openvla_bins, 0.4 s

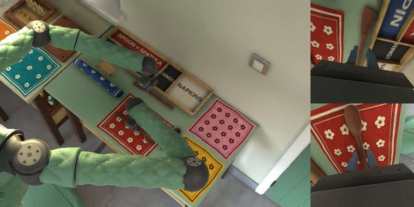R -88 114 1938, 0 47 88, -64 67 -37, 27. L -29 -85 2018, 3 43 90, 64 -70 31, 27. Base. Camera 1809, 0 -47 -88

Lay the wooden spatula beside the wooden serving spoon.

126 144 116 128 128 128 63 132 135 138 125 125 129 62 128 128 128
